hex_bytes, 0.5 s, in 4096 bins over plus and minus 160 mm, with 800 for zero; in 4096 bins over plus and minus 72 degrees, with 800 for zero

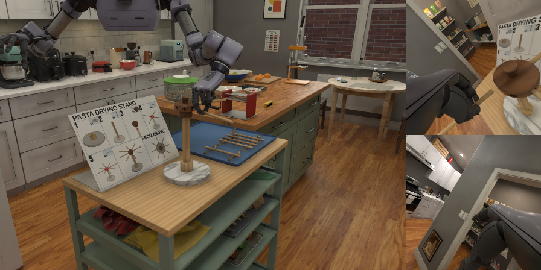R -700 141 1225, 10 78 -62, -9 -61 -79, 96, tips 15 -12 123, 26 105 124, 5 106 125, -16 106 122, -40 102 103. L 1 301 1082, 0 100 0, 79 0 61, 4, tips 15 -37 124, 21 -57 125, 5 -56 125, -12 -42 56, -28 -39 51. Base. Camera 592, 0 34 94, 100 0 0

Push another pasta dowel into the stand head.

8008008008008008000008008008008008008008008008008008008008008008008837FE7E78037CD82BFFF800800800800800800800800800800800800800800800800800800
